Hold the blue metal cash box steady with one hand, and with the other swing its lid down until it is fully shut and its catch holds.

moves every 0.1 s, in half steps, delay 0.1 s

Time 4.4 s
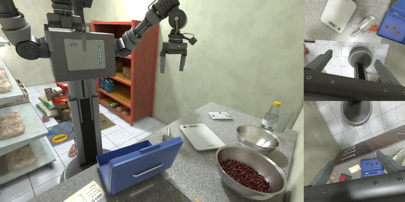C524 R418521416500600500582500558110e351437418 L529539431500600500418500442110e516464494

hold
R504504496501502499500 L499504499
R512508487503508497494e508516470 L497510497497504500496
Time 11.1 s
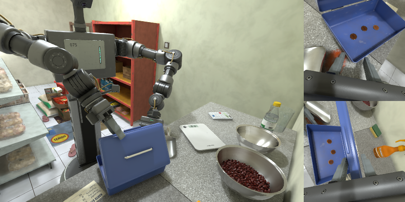C524 R481580356563573475541441430035e381503370 L504619394482572433403500525048e538533488

R473548545491500495500
R475554540490500493500
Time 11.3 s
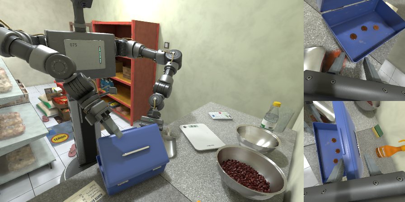C524 R478584361565572474540438432050e379505369 L504619394482572433403500525048e538533488

R479560535490500493500
R482562529491500495500
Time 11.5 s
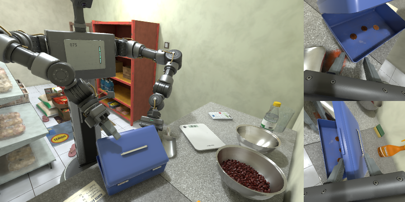C524 R476590365566569471539435435050e378508368 L504619394482572433403500525048e538533488

R487560523491500495500
R488554519493500496500
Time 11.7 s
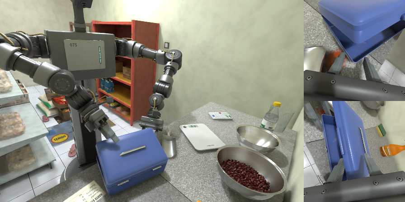C524 R474597368568567469538432437050e378513367 L504619394482572433403500525048e538533488

R487544521496500496500
R487532521497500497500
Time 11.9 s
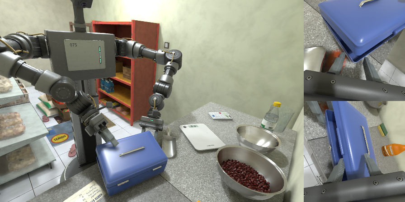C524 R473602370568565467537430439050e378519367 L504619394482572433403500525048e538533488

R487526521
R488522519
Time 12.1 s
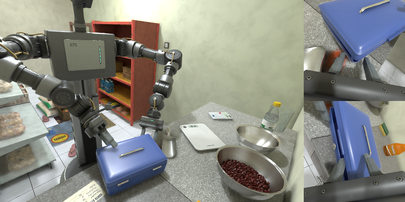C524 R472605372569564466536429439050e378522367 L504619394482572433403500525048e538533488

R494520513e493528496
R497518506e489534498
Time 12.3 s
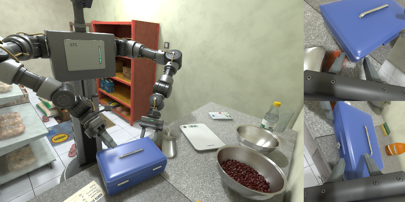C524 R471607374569564466536429439050e378524367 L504619394482572433403500525048e538533488

R499518501
R499516501
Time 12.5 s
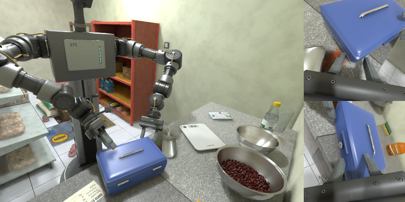C524 R470609375569564466536429439050e377527366 L504619394482572433403500525048e537533488

hold
R499510501
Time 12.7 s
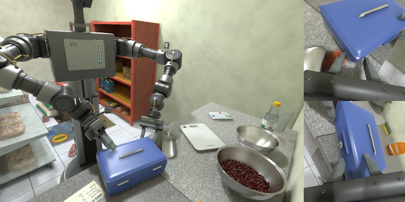C524 R471610374569563466535429439051e377529366 L504619394482572433403500525048e537533488

hold
hold
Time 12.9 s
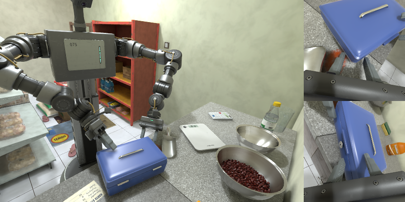C524 R471610375570563466535428440050e377529366 L504619394482572433403500525047e537533488

R495504506 L500500500500500500516
R492496512 L500498500500500500517
R487480518 L502492507
